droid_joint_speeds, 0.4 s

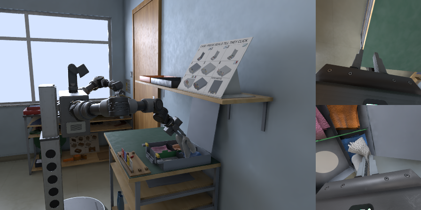R joints 123 68 -126 98 -44 -13 -150, 640 -519 953, 72 -3 -70, 70 -3 72, 8. L joints 118 48 -112 118 -73 18 -20, 469 292 910, 1 -14 -99, -2 -99 14, 30. Torso joints 615. Base. Camera -53 -1699 1381, 40 90 -17, 91 -40 1

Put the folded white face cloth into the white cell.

[-0.01, 0.14, 0.00, 0.19, -0.02, -0.10, 0.01, 0.94, 0.00, 0.00, 0.00, 0.00, 0.00, 0.00, 0.00, 0.73, 0.000, 0.000, 0.000, 0.000]
